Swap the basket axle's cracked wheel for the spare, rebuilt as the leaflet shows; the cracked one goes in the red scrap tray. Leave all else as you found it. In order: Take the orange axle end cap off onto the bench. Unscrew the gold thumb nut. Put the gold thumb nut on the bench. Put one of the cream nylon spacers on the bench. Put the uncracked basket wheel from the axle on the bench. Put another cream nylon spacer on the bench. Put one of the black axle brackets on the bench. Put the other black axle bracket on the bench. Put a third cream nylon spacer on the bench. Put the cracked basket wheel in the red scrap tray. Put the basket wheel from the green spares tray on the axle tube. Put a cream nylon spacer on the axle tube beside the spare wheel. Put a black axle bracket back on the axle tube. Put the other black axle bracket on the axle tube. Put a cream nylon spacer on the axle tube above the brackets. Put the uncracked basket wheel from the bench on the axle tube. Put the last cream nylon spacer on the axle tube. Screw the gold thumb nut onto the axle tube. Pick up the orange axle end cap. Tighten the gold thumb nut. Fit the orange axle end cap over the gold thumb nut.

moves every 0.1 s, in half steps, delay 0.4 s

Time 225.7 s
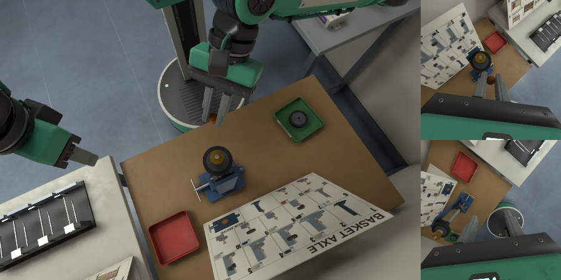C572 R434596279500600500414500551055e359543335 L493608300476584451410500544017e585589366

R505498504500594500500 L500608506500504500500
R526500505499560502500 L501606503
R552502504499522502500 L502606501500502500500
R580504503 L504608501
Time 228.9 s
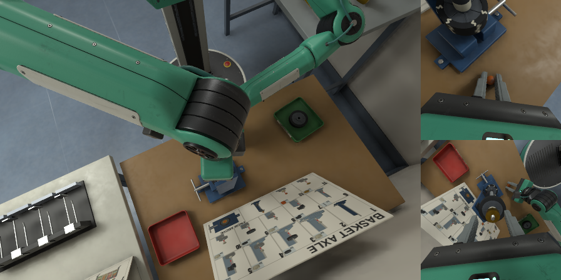C572 R495618281500600500498500600055e411544318 L493705306473584452413500550017e583641381

Re491568478
Re497566480
R499500502e500570481
Re503558486
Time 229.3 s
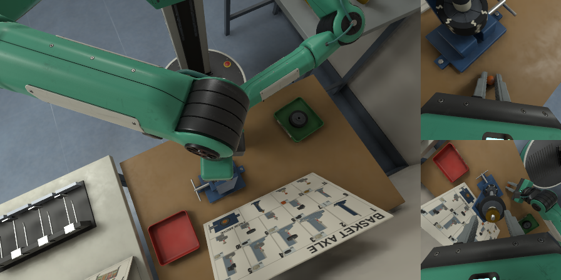C572 R495618281500600500497500600055e407557313 L493705306473584453413500550017e583641381

hold
R499498502
hold
hold
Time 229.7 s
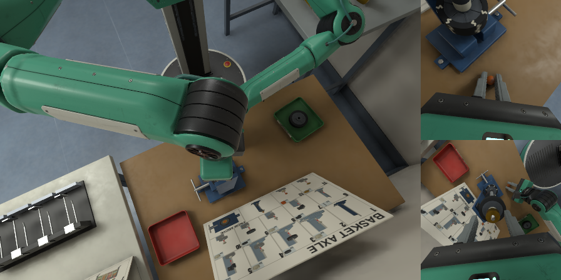C572 R495618281500600500497500600055e406570309 L493705306473584453413500550017e583641381

L499502502500500500516
R501500503500496500500 L499500502
R501502504500490500500
R500506506500482500500
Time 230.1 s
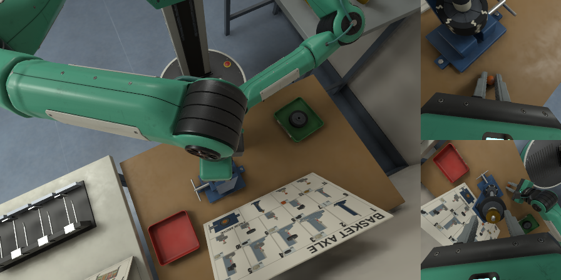C572 R494618281500600500497500600055e406570309 L493705306473584452413500550017e583641381

R499508508498478499500 L499496502
R500508506498480499500
R501506504500486500500
R501502504500492500500
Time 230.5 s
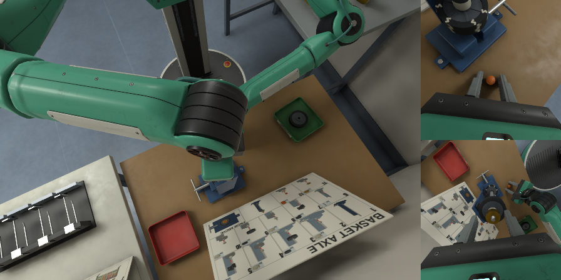C572 R495619281500600500490500600055e405571309 L493706306473584453413500550033e583641381

hold
R499498502
R499498502500500500464
hold
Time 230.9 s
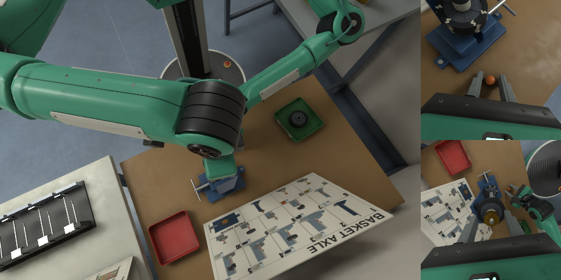C572 R495620282500600500480500598055e405572309 L492705306473584453413500550033e583641381

hold
hold
R500498500500494500500 L499494502
R500498500500456500500 L499472502
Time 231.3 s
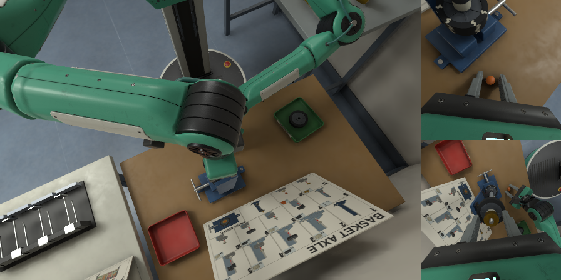C572 R495620282500600500479500598029e405572309 L493705306473584453413500550033e583641381

R500498500500414500500 L501444503e513468488
R500498500500394500500 L511416504
R500498500502390501500 L521398506500498500504
R500498500502390501500 L537396509
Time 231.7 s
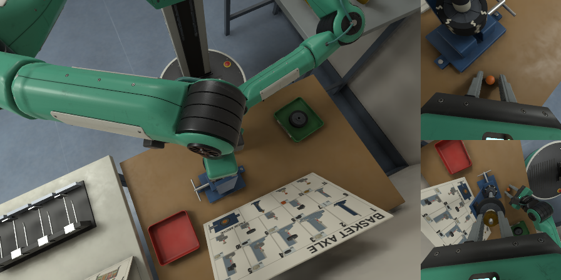C572 R495620282500600500474500597028e405572309 L492705306473584453413500550033e583641381

R500498500502390501500 L549398511500498500500
R500498500500390500500 L557400514500496500500e551438516
R500498500500390500500 L558402515
R500498500502390501500 L559402513503496499500
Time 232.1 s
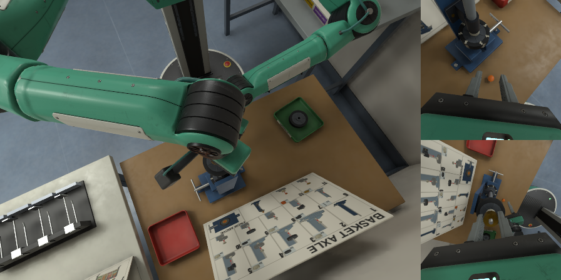C572 R495620282500600500410500544028e405574308 L497684307474584452413500549037e590630380

R500498500502390501500 L559404513503496499500
R500498500500390500500 L557402512500496500500
R500498500500390500500 L558402515500496500500e542444532
R500498500500390500500 L558400515500496500500e539440533
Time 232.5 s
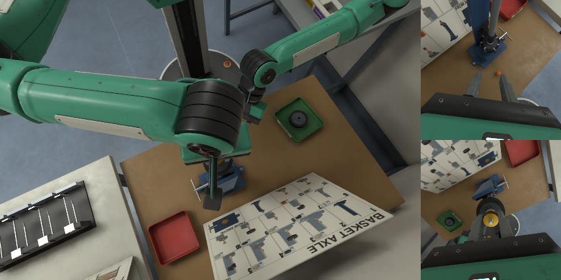C572 R495620282500600500406500466028e405576308 L509663310475584452411500546037e601617385

R500498500503390499500 L555404513e532446530
R500498500503390499500 L545420510500498500500e523456525
R500498500502390501500 L535440508
R500498500502390501500 L520466505500498500500
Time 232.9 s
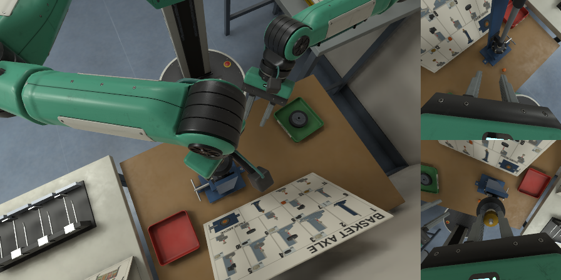C572 R495620282500600500459500409028e405577308 L522642313476584451410500544037e610605392

R500498500503390499500 L506488502
R500498500503390499500
R500498500502390501500
R500498500502390501500
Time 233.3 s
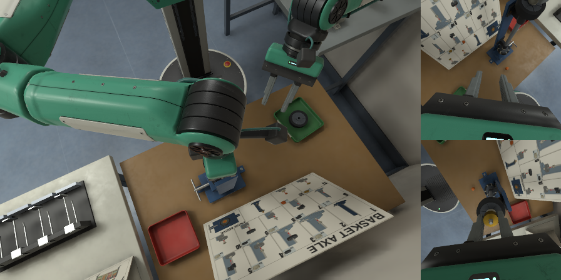C572 R495620282500600500537500407028e406579308 L529629315477584450409500542037e614598397

R500498500502390501500
R500498500502390501500
R500498500502390501500
R500498500501390503500
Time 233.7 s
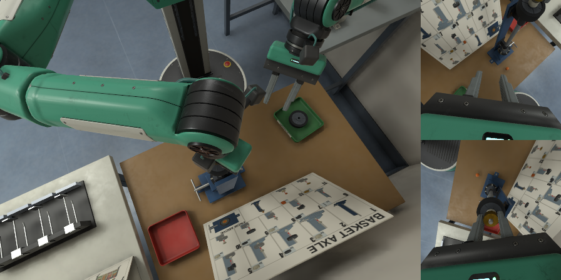C572 R495620282500600500593500463028e406580307 L529629315477584450409500542037e614598397

R500498500500390500500
R500498500500390500500
R500498500500398500500
R500498500500434500500
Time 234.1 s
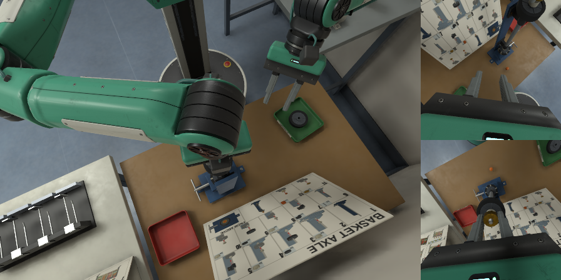C572 R495620282500600500591500540028e406581307 L529629315477584450409500542037e614598397

hold
hold
hold
hold
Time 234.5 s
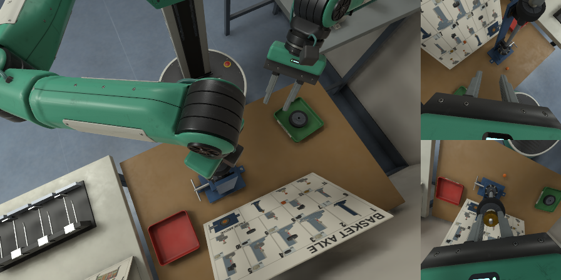C572 R495620282500600500546500589028e406582307 L529629315477584450409500542037e614598397

hold
L498498499
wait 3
R499498502
hold
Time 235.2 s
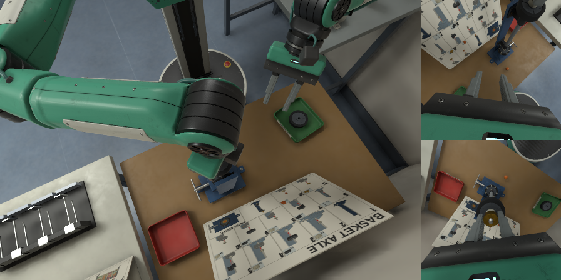C572 R495620282500600500545500589028e406582307 L529629314477584450409500542037e614598396

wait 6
R499498502500500500510
R499498502500500500509
hold
hold
R497498503500510500500
R497498501500550500500
R500498500498590499500
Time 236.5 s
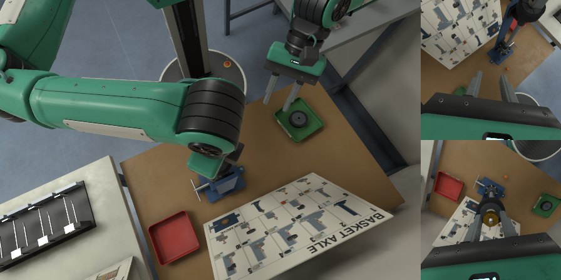C572 R495620282500600500545500589038e406582307 L529629314477584450409500542037e614598396

R500498500498608499500
R499498502498610499500
R499498504500610500500
R499498504500612500500
